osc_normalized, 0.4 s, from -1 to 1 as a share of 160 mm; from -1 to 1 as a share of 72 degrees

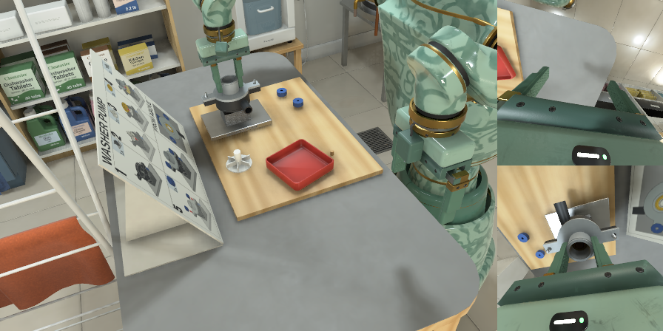R 556 -152 124, -1 0 -100, 100 0 -1, 41. L 392 365 169, 0 0 -100, 0 100 0, 110. Base. Camera 737 750 658, -16 -74 -66, -94 31 -11

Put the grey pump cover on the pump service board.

[-0.070, 0.042, 0.229, -0.001, -0.002, -0.071, 0.43, 0.000, 0.000, 0.000, 0.000, 0.000, 0.000, -1.00, 0.000, 0.000, 0.000]
